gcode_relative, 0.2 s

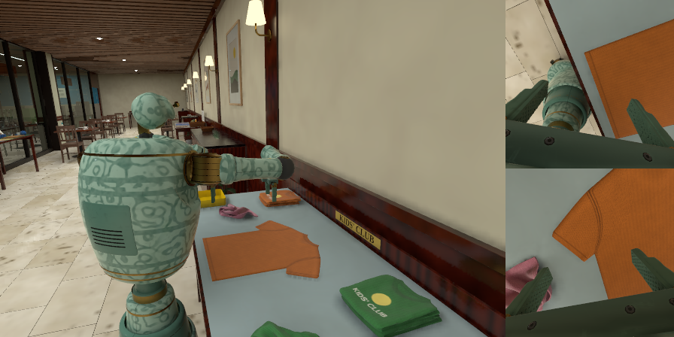R 560 -331 183, 0 0 -100, -87 -50 0, 110. L 344 -57 215, 0 0 -100, 0 -100 0, 110. Base. Camera -809 -688 659, 92 30 -23, 30 -95 -3

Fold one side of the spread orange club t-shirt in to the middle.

M100 (base) -12.1 -16.8 2.2
